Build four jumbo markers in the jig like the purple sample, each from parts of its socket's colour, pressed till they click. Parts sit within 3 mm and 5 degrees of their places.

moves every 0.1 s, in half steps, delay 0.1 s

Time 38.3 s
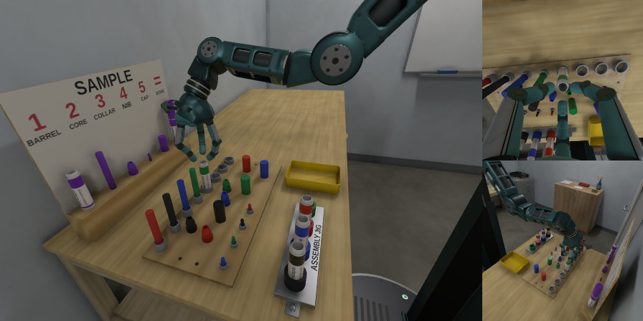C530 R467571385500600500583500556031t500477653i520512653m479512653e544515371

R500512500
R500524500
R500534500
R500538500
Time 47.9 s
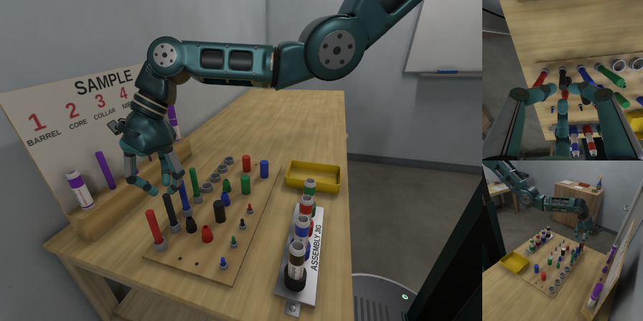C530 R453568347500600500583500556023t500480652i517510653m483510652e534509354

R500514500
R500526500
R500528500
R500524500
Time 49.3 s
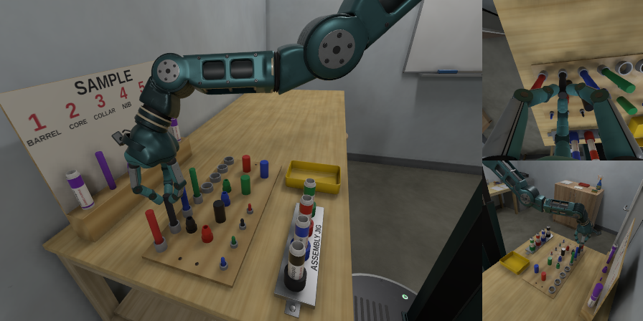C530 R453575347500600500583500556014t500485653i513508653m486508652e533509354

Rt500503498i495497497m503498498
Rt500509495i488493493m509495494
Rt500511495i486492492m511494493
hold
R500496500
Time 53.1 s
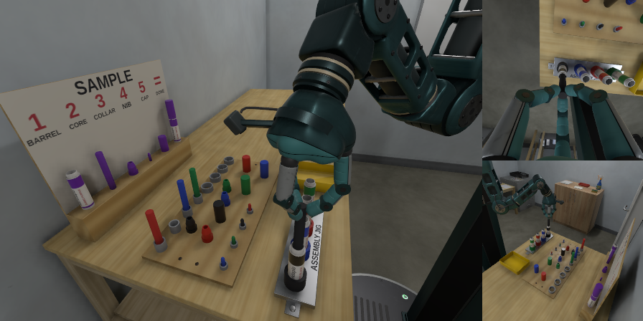C530 R516557312498600501569501572011t500487652i512507653m488507652e581533346

R500568500t500510495i487491492
R500558500t500511494i486490491m512493493
R502540500t500512494i484490490m514492492
R502524500t500509496i488492493m510494495
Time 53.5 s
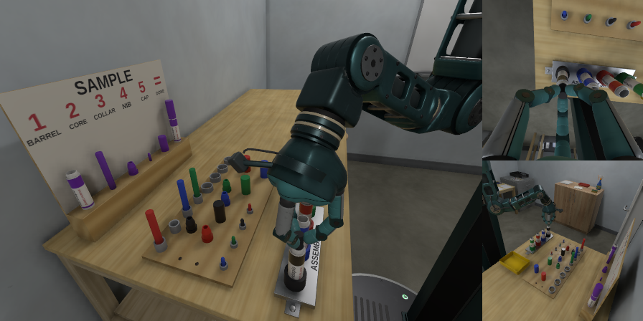C530 R517571312498600501569501572010t500487652i512507653m488507652e587534349

R500512500i488492493
Ri488492493
Rt500510495i487491492m511494494
Rt500511494i486490491m512493493
Rt500509496i489492494m510494495
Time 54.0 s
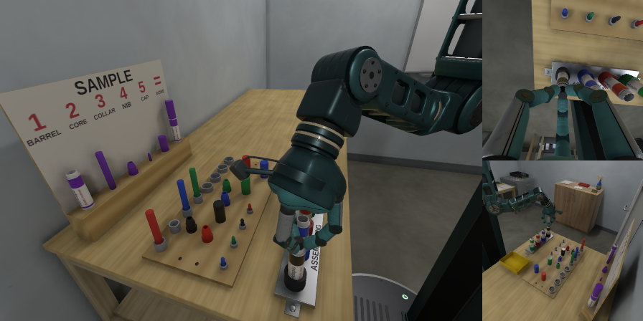C530 R517573312498600500569501572010t500487652i512507653m488507652e588534349

Rt500503499i496497498m503498498
R500500500t500499500i501500500m499500500
Rt500499500i501501500m499501500
Rt500498500i501501500m498501500
Rt500498500i502501500m498501500
Rt500494500i506503500m495503500
Rt500493500i507504500m494503501
Ri505503500
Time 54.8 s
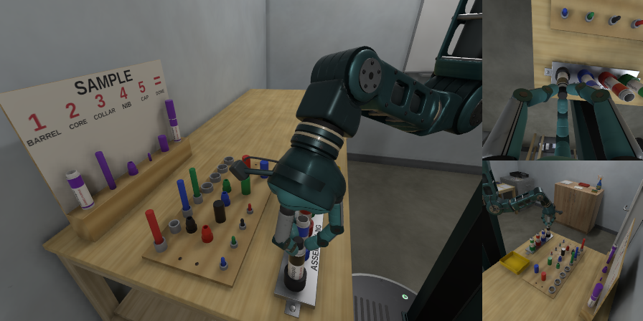C530 R517573312498600500569501572018t500482653i515509653m485509652e588534349

hold
hold
hold
R500480500t500502499i497498499m503498499
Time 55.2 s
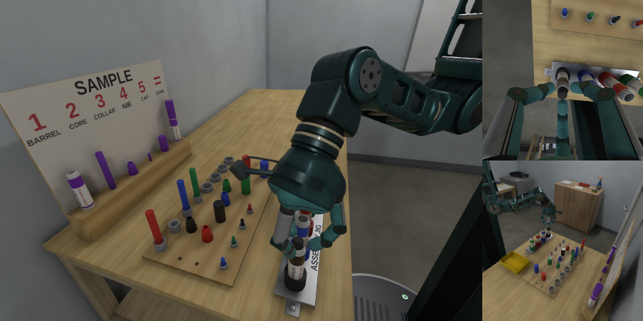C530 R517573312498600500569501572029t500477653i520512653m480511653e588534349

R496460504t500507497i491495496m508495496
R481454516t500502500i497498499m503498499
R463460530t500505498i493496497m507496497
R442474545t500498502i503502502m497502502
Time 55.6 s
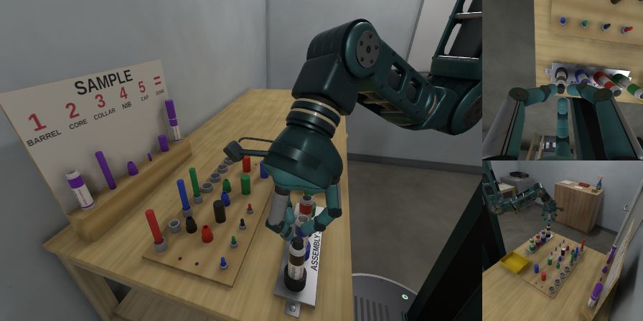C530 R513564315498600500569501572018t500481651i514508651m486508651e583534348

R427488559
R421498563
R421506563500500498500
R422510565
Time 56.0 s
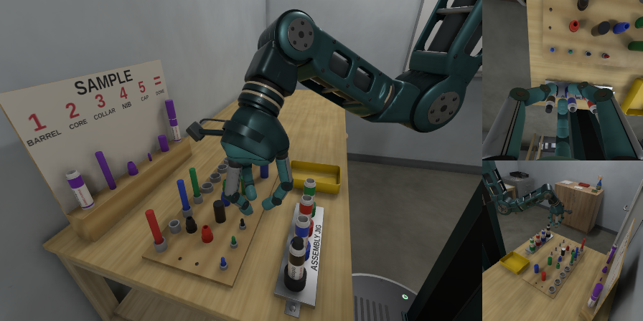C530 R498563327498600500569501572023t500480653i517510653m483510652e573532348

R422510565
R419510564
R419510564
R421510563500500500500
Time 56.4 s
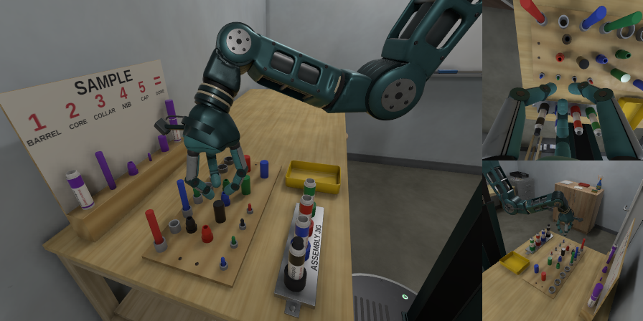C530 R481566341499600500569501572024t500480653i517510653m483510652e559527352

R421510563
R425510561
R435508554
R451506541
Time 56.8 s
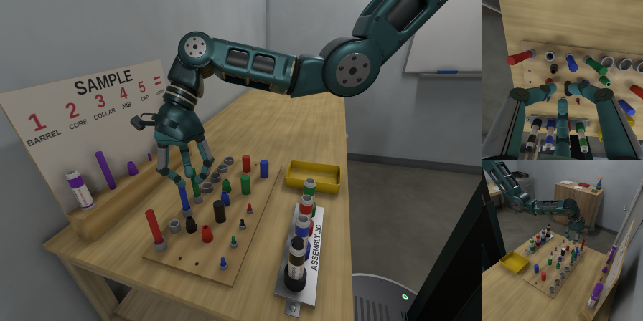C530 R463568356500600500569500572024t500480653i517510653m483510652e540515359

R466504527500500500500
R483502514
hold
hold
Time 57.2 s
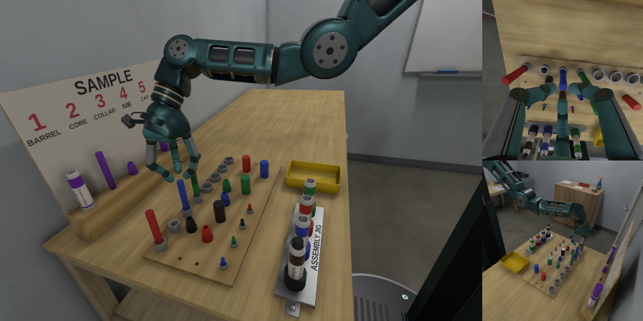C530 R458569359500600499569500572024t500480653i517510653m483510652e535510362

hold
R500514500
R500526502
R500528502
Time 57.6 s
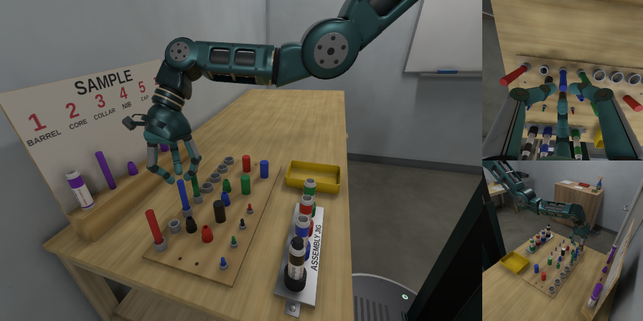C530 R458571359500600500569500572024t500480653i517510653m483510652e535510361

R500524500
R500514500
hold
hold
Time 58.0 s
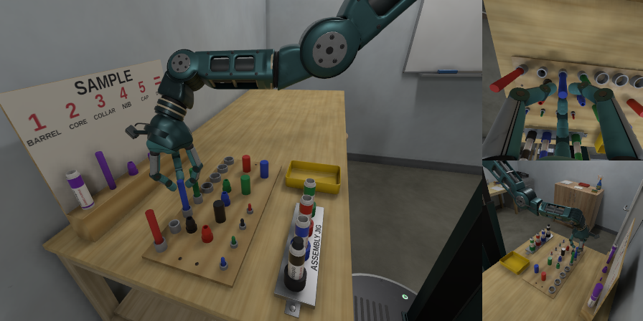C530 R458575359500600500569500572024t500480653i517510653m483510652e535510362

hold
Rt500506500i495497500m504498500
hold
Rt500506500i495497500m504498500
Rt500506500i495497500m504498500
Rt500501499i499499499m504498500
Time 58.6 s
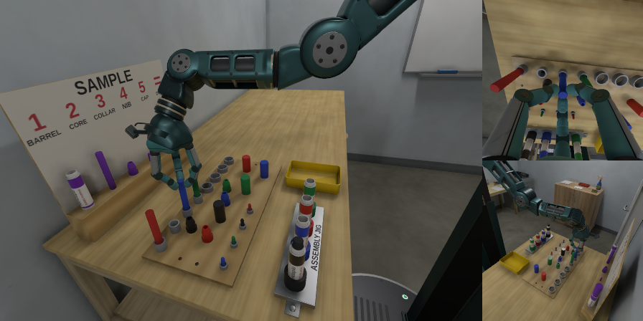C530 R458575359500600500569500572015t500485653i514508653m486508652e535510362

Rt500503499i497498499m501499500
Rt500507496i491495495m507496496
Rt500512494i485492492m512493492
R500488500i487492492
R500466500t500510495m511494494
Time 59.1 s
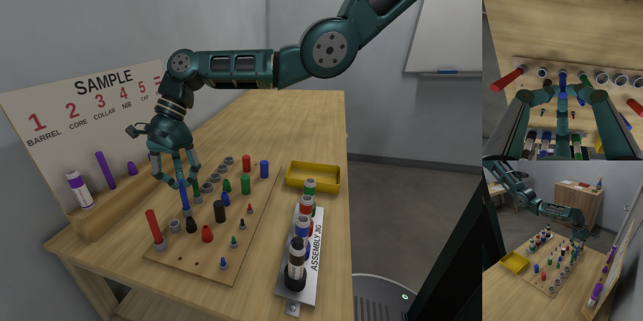C530 R458575359500600500569500572011t500487653i512507653m488507652e535510362

R504442498
R510418495i488493493
R527414486t500511495i487492493m511493494
R552424473t500512494i485491491m513492492
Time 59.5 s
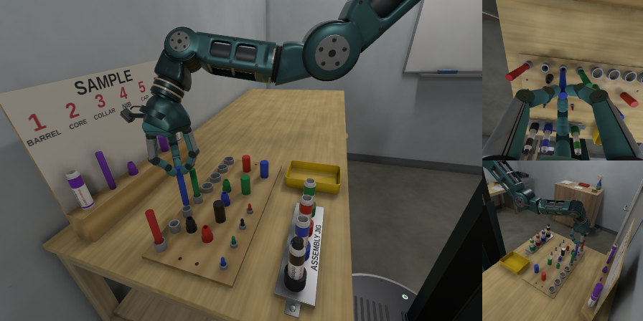C530 R459563359500600500569501572011t500487652i512507652m488507652e536511361

R573442461t500513493i484490490m515492491
R586460454t500514493
R594476451i483490490m515491491
R596488449
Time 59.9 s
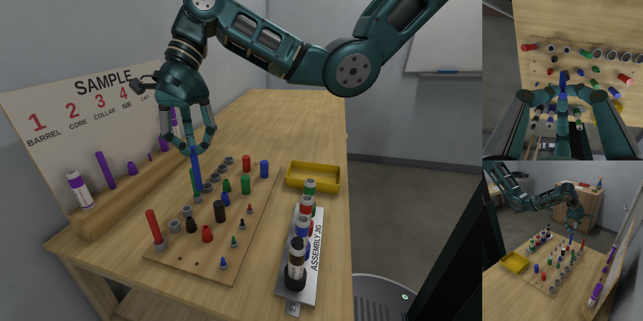C530 R473549352499600500569501572010t500487652i512507652m488507652e545519358

R596496449
R598500449
R598500449
R596500449
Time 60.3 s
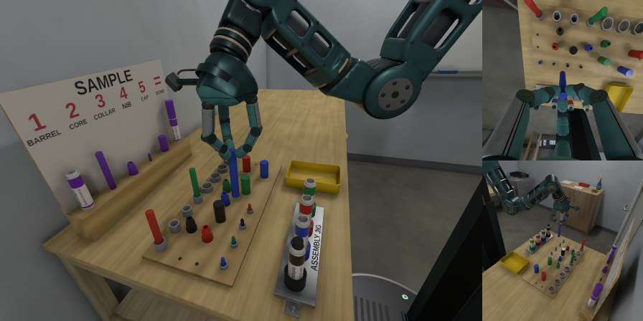C530 R494547341499600500569501572010t500487652i512507652m488507652e561528353

R594502451
R588502454
R573500463t500511495i486491492m513493493
R554500473t500510496i487492493m511493494
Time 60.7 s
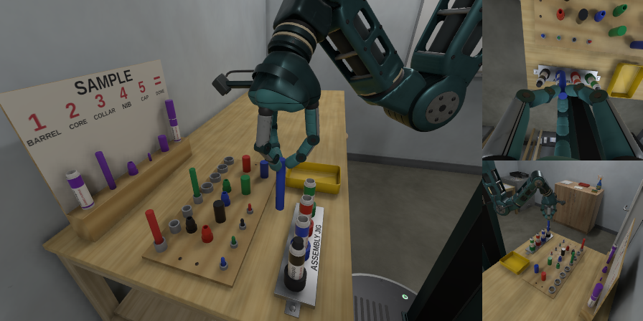C530 R514547330499600500569501572010t500487652i512507652m488507652e577533350

R531500483i488493493m510494494
R512500495
Ri488492493
hold
